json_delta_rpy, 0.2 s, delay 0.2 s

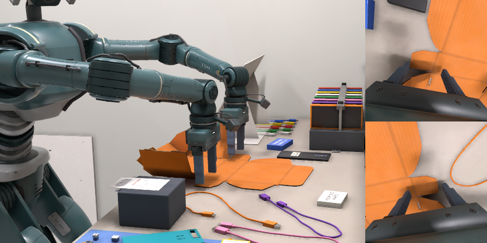R 491 -99 30, 2 4 -100, -24 -97 -4, 80. L 550 162 31, -1 -7 -100, -23 -97 7, 80. Base. Camera 659 -1480 432, -16 97 -19, 99 15 -3

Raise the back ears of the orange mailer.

{"right": {"position": {"x": 0.2, "y": 0.0, "z": -11.7}}, "left": {"position": {"x": 0.1, "y": 0.6, "z": -11.0}}}
